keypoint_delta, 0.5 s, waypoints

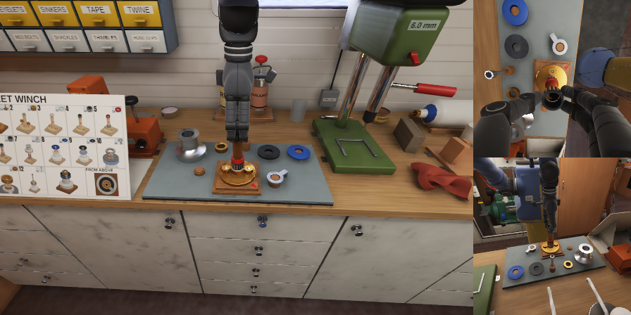R 3 302 485, 0 100 -2, -4 -2 -100, 31, tips 0 -28 176, 15 24 178, -15 26 178. Camera 498, 0 63 77, 100 0 0

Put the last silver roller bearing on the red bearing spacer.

R500506500500499486501499515t500513496i500491497m500489497
